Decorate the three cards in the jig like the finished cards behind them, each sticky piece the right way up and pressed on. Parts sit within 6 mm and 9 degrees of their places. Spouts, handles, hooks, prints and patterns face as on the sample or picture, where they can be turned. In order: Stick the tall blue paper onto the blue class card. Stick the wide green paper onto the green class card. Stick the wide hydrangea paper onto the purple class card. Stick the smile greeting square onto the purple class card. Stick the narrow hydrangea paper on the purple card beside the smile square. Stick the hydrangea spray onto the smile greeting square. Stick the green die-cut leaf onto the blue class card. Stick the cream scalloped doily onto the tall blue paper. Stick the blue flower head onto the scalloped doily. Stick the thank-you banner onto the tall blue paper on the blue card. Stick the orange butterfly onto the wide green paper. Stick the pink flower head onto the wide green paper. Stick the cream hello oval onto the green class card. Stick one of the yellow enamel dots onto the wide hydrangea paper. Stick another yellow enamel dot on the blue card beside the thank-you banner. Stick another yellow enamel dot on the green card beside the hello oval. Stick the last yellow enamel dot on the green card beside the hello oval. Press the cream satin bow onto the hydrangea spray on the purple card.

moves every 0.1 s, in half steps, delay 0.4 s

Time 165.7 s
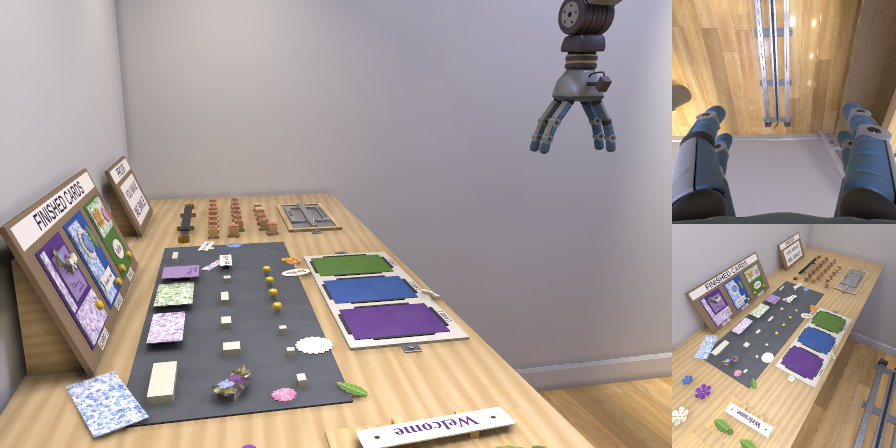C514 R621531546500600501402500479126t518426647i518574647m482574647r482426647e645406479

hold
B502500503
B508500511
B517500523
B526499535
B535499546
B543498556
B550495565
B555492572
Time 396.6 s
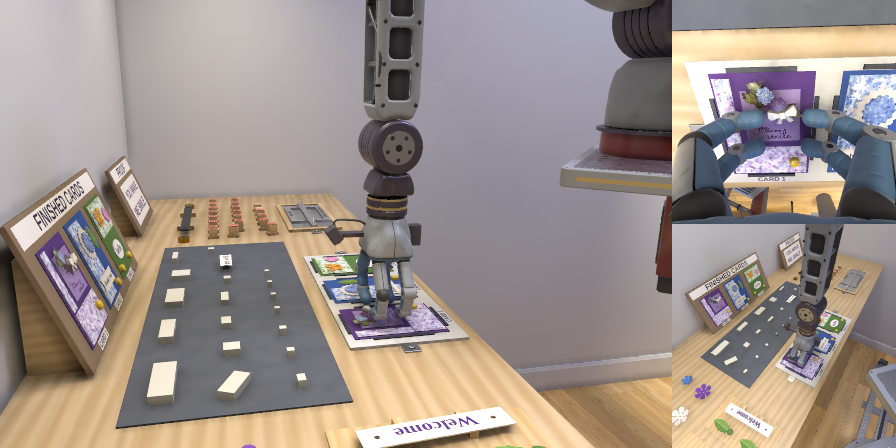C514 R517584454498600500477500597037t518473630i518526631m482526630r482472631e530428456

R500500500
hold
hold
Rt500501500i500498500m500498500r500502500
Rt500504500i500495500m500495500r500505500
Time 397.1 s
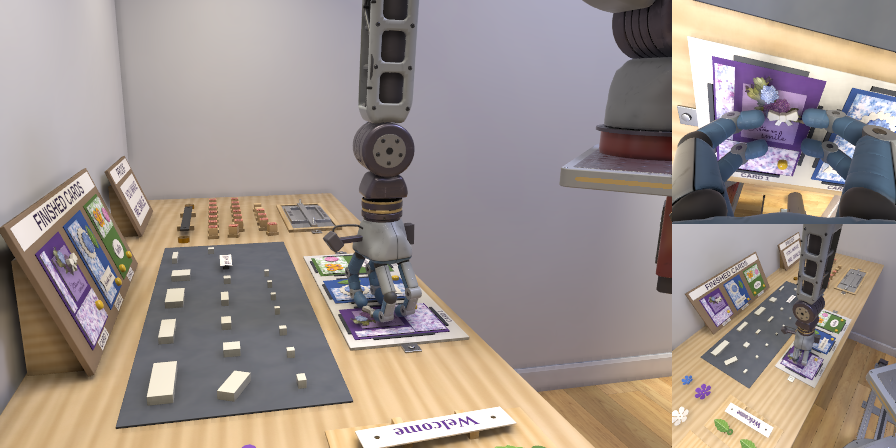C514 R517585454500600500458500591037t518474630i518526631m482526630r482474631e529429456

Rt500504500r500505500
Rt500504500i500495500m500495500r500505500
Rt500503500i500499500r500504500
hold
Rt500498500i500499499r500501500
Rt500500499i500495498m500497499r500503499
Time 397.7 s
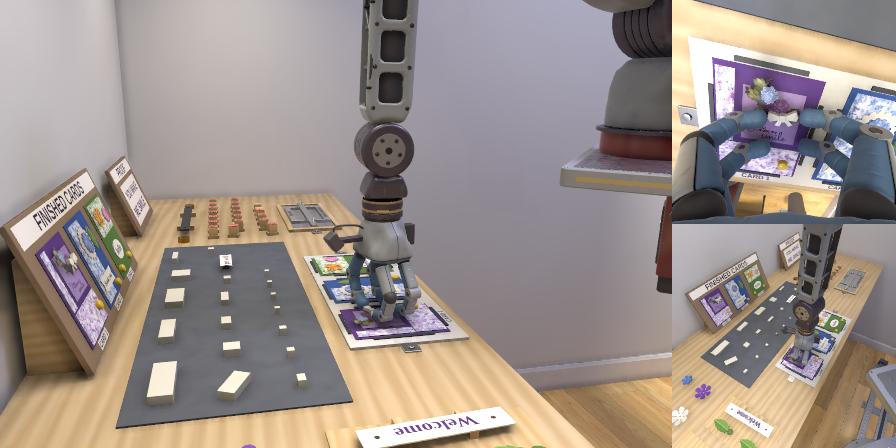C514 R517585454500600500458500591030t518477631i518523631m482522630r482478631e529429456

hold
Rt500502500m500497499r500503499
Rt500501500i500495498
R500498500t500501500
Rm500499500
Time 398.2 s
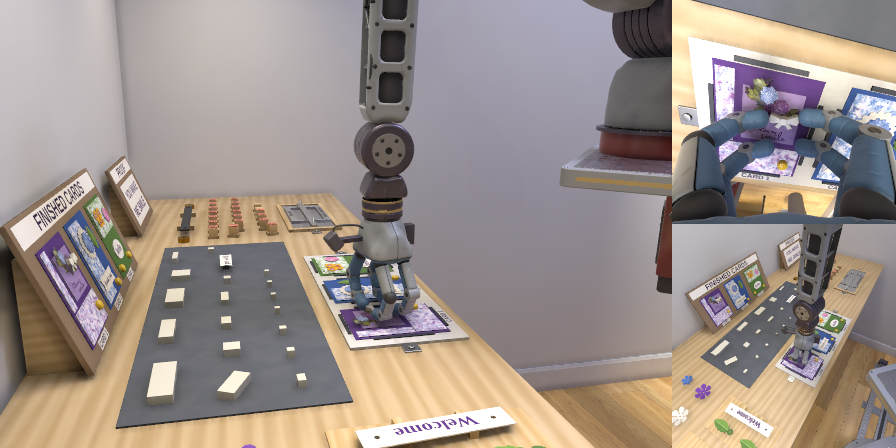C514 R517585454500600500458500591029t518478630i518523631m482519630r482482630e529429456

Rt500502501i500498501m500503501r500497501
Rm500503501
hold
hold
hold
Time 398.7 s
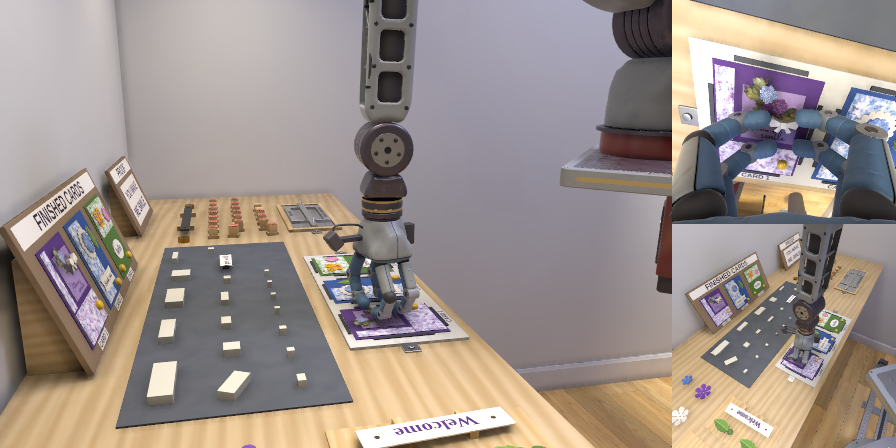C514 R517585454500600500458500591023t518480630i518518629m482516629r482484630e530429457

R500494500t500501500i500499500r500501500
R502490501t500504500i500495500m500496500r500504500
R508488502502506497500t500502499i500497499m500498499r500502499
R514492503504512493500t500504498i500494497m500494498r500505498
R524494507506520490500t500502500i500499500m500498500r500502500
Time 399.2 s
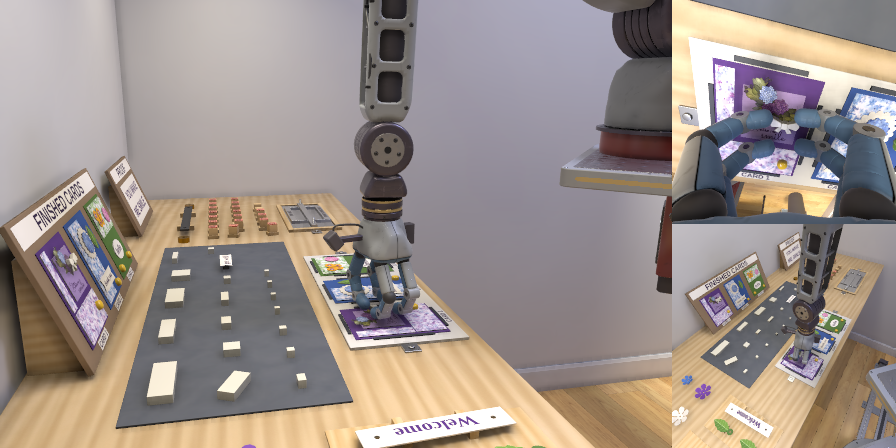C514 R517585454500600500458500591021t518482631i518519631m482519630r482482630e530429457

R532496509505524487500t500499500i500498500m500499500r500502500
R530498508502522488500t500502499i500495498m500496498r500505498
R522502506503516490500t500499500i500499500m500500501r500500501
R512510502501510494500t500503499i500497499m500497499r500503499
R504518500t500500501i500503502m500501502r500498502
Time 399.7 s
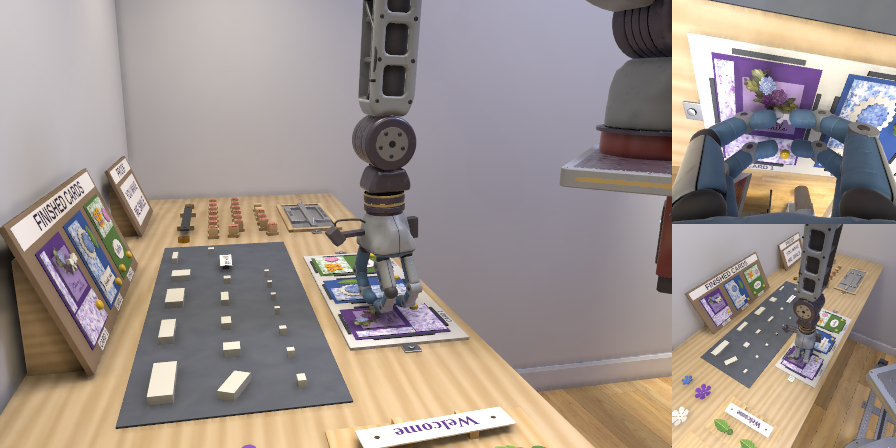C514 R519582455504600502465500594011t518486630i518513629m482514629r482486629e531427456

Rm500501501r500498501
R498506499t500499501
R497500498
R493500496500502500500
R491500495
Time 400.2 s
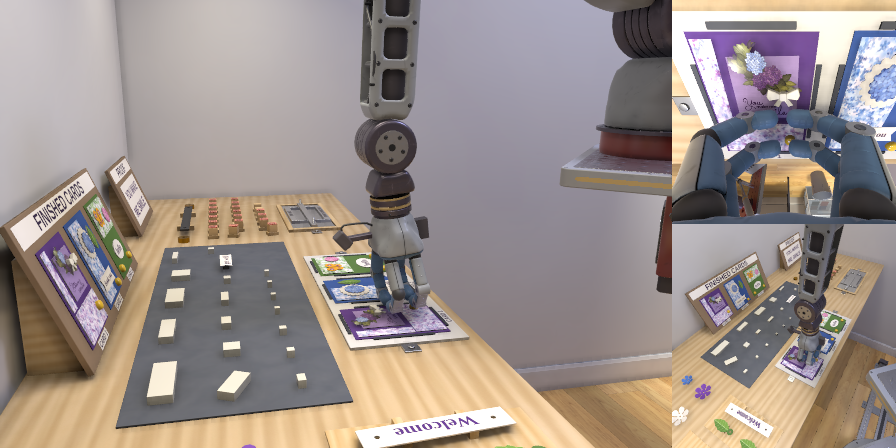C514 R524584457512599502477500597008t518487629i518511629m482512629r482488629e530429457

R488500493500502500500
R488500493500504500500
R489500491
R491500492500504500500
R491500495
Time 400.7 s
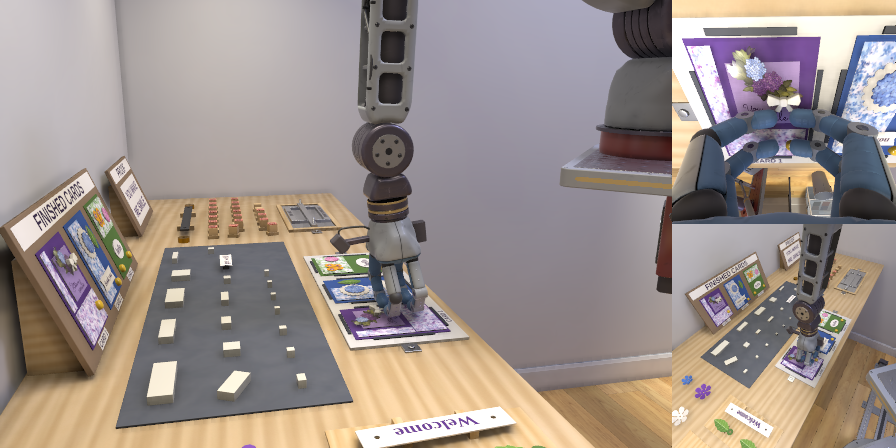C514 R523585456512599502478500598011t518486630i518513631m482514630r482486630e529429457

hold
R498500499
hold
hold
hold
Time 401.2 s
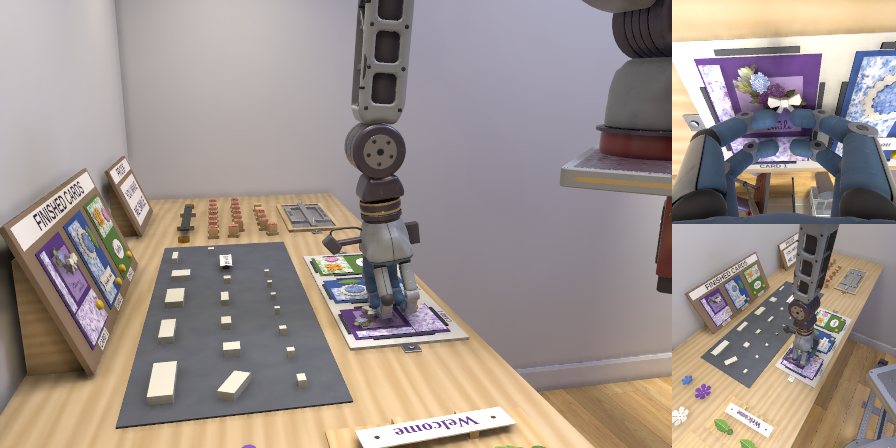C514 R521585454512599502481500598011t518486630i518514631m482514630r482486630e529430456

R502494501
R502490501501500498500
R496486500501500494500
R485488498503500490500
R470490499502500492500
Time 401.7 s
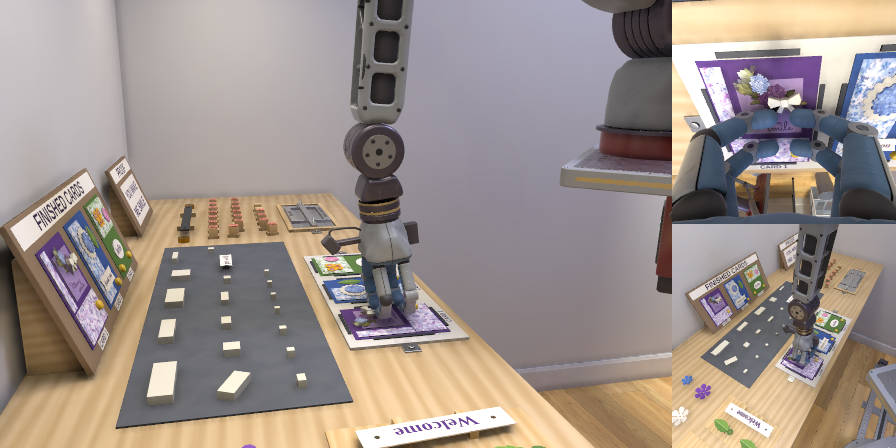C514 R520585454512599502481500598011t518486630i518514631m482514630r482486630e529430455

R459496500
R455502502
R461508501
R477516501
R493518501
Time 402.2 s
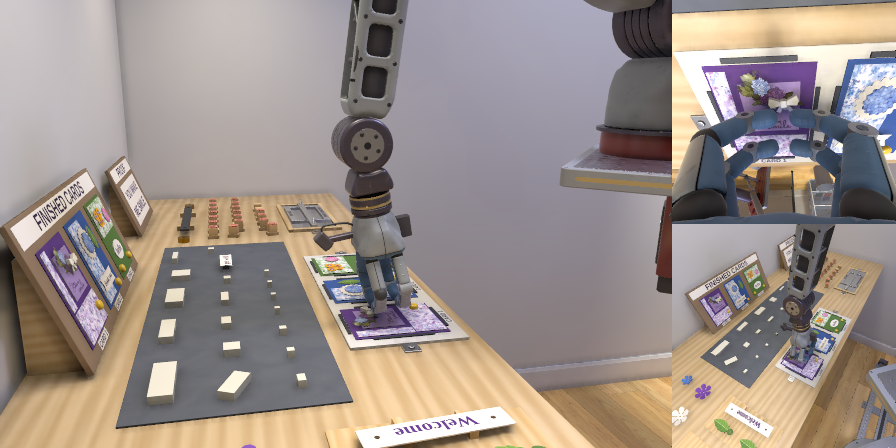C514 R518582454517599503481500598011t518486630i518514631m482514630r482486630e530429456

R499514502
R503506502
R505500503
R508500502
R507500504
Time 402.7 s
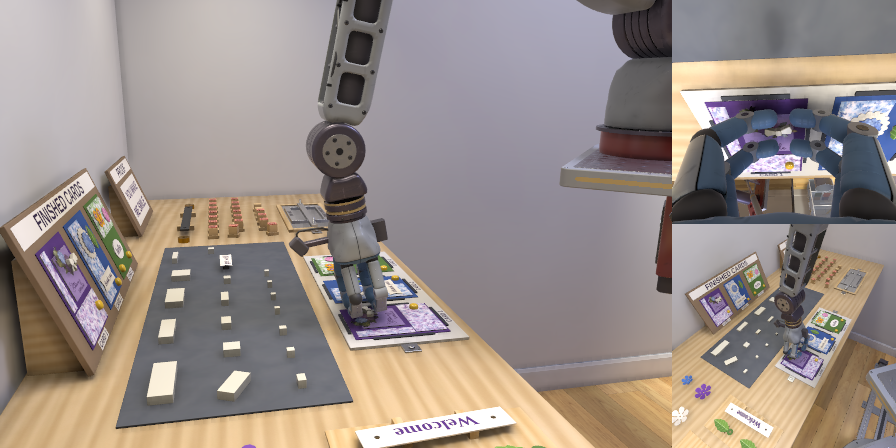C514 R510584454517598503481500598011t518486630i518514631m482514630r482486630e528433456

R508500502
Rt500499501
R502502501
hold
hold
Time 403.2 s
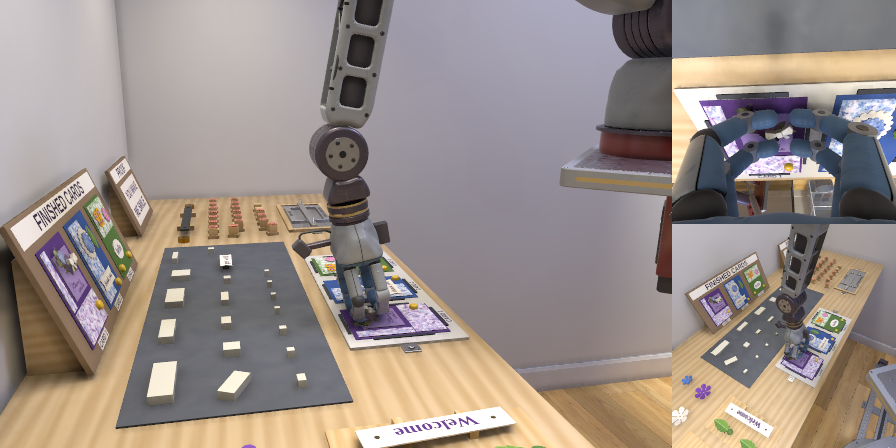C514 R511585455517599503481500598011t518487630i518514631m482514630r482486630e528433457

hold
R502496501499500506500t500499501
R502492501498498512500t500499502
R503486502497496514500t500499501
R503486502496490516500t500501500
R509488508496478516500t500501499
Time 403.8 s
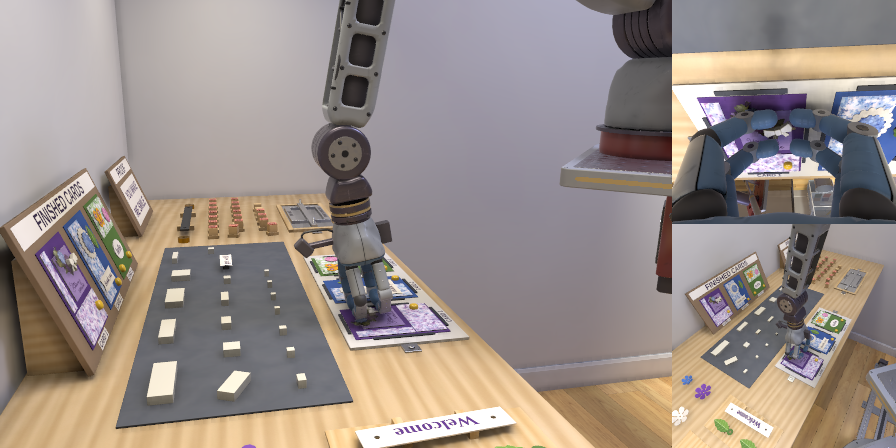C514 R512585455517599503481500598011t518486630i518514631m482514630r482486630e528433457

R515494513496466516500
R518498517497458510500
R520500518498454503500
R514502515500460500500
R512502511500470500500
